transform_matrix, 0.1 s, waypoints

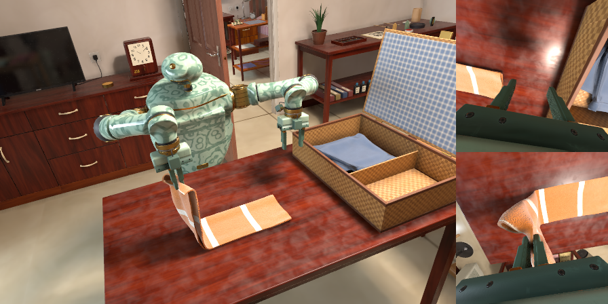R 643 -184 1030, 6 3 -100, -3 100 3, 8. L 507 296 956, 11 -8 -99, 8 99 -8, 60. Base. Camera 1452 -273 1596, -82 26 -51, 36 93 -10
right matrix: -0.998 -0.028 0.056 0.643 -0.026 0.999 0.031 -0.184 -0.057 0.030 -0.998 1.030; gripper: 0.008
left matrix: -0.991 0.078 0.107 0.507 0.069 0.994 -0.083 0.296 -0.113 -0.075 -0.991 0.956; gripper: 0.060
base: 0.000 0.000 0.000

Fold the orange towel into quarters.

right matrix: -0.996 -0.019 0.086 0.642 -0.018 1.000 0.011 -0.146 -0.086 0.010 -0.996 1.037; gripper: 0.004
left matrix: -0.991 0.082 0.105 0.508 0.073 0.994 -0.084 0.296 -0.111 -0.076 -0.991 0.956
